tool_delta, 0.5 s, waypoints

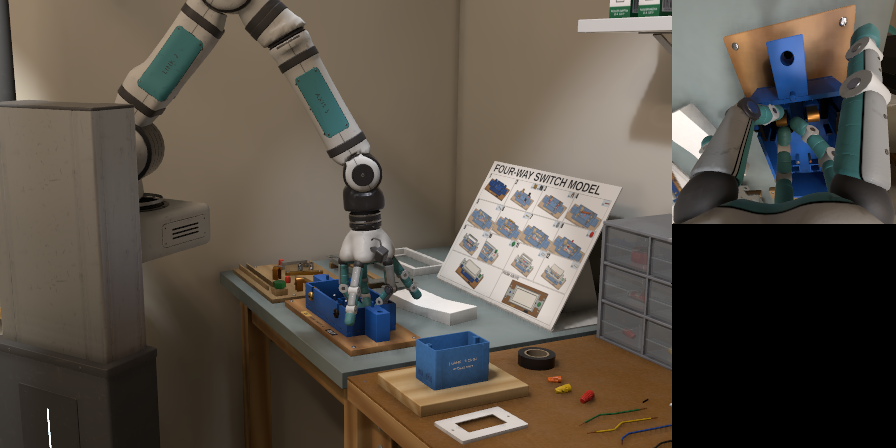R 62 479 1557, 6 100 -3, -75 7 65, 17, tips 0 -14 145, 100 -32 140, 9 13 146, -12 16 146, -100 -33 140. Base. Camera 521, 0 20 98, 100 1 0

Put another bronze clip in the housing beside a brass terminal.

R480551457500500500504t500496501i507498495m501501500r501499500l490497492 B500500500
